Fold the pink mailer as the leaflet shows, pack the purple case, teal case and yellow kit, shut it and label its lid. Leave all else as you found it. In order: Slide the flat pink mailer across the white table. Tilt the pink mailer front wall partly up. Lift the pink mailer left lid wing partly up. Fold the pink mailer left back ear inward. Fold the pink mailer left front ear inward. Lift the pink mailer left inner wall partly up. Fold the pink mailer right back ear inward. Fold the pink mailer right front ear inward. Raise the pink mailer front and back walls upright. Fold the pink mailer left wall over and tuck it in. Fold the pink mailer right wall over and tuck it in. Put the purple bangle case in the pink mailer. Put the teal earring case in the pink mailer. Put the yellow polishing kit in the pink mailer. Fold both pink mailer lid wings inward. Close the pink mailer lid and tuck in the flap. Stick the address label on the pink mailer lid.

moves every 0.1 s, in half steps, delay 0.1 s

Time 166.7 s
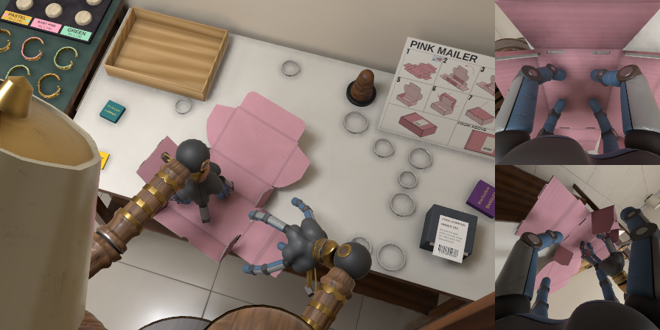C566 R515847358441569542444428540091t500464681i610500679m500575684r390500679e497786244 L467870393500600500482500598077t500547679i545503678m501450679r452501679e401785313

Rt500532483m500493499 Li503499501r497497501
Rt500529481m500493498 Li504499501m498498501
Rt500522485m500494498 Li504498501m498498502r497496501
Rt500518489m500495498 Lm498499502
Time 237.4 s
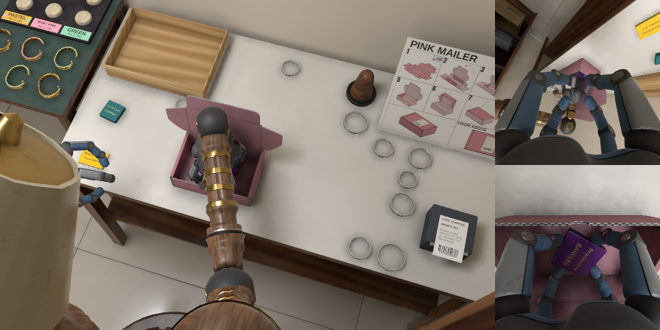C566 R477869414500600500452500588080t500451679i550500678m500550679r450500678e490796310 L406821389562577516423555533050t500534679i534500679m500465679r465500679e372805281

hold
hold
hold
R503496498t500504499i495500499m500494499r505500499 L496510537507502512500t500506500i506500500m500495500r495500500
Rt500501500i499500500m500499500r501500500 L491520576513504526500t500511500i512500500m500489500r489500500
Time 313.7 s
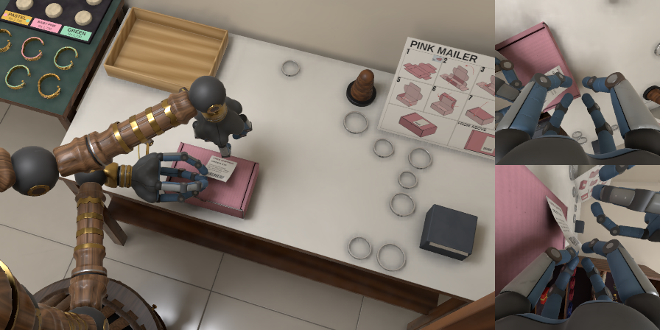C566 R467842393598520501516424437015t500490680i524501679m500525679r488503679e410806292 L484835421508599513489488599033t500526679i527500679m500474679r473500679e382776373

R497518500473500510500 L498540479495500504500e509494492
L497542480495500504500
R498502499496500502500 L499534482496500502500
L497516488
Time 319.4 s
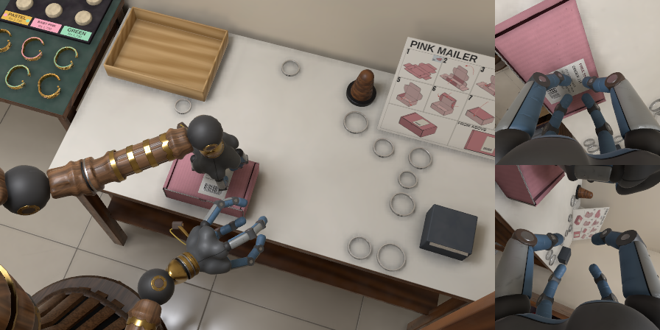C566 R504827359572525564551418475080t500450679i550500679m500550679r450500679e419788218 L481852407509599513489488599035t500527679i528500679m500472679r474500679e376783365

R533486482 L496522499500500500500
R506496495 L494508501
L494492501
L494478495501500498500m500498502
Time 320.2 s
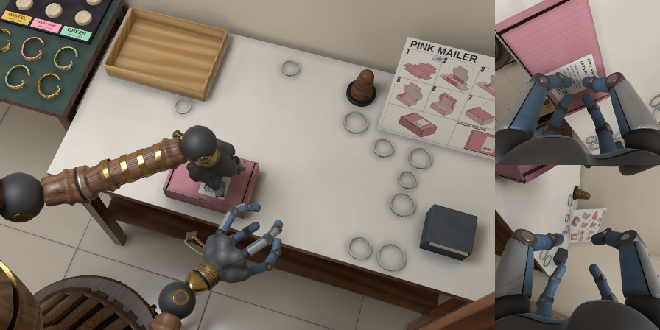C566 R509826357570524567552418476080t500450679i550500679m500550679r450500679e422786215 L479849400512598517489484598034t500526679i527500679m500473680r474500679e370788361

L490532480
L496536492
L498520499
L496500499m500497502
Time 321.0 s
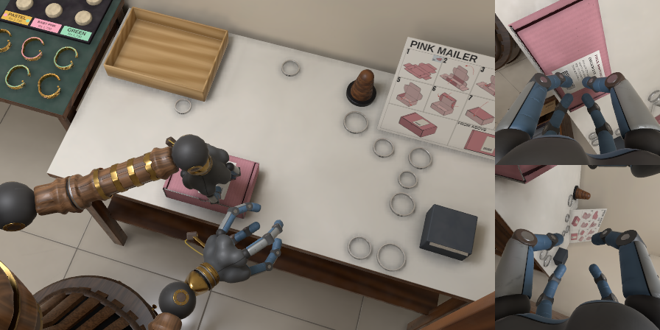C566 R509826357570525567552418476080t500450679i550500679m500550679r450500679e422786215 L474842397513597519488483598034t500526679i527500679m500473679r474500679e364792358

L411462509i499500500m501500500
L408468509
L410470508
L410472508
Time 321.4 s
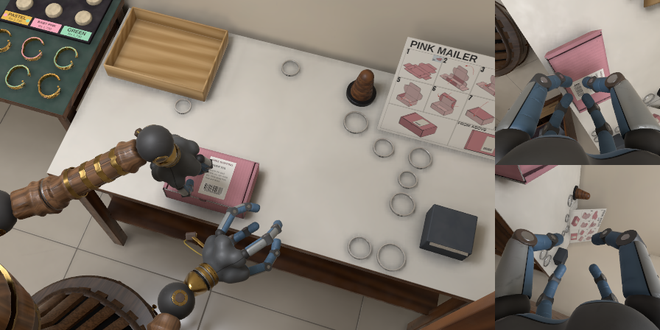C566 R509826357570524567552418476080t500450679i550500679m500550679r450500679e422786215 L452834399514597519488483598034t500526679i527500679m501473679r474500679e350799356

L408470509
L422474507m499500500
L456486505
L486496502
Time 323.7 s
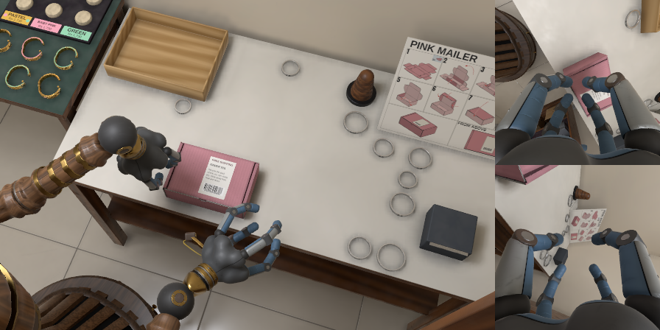C566 R508826357570525567552418476080t500450679i550500679m500550679r450500679e422786215 L440830400513597519489483598034t500526679i526500679m500473679r474500679e340802355

done
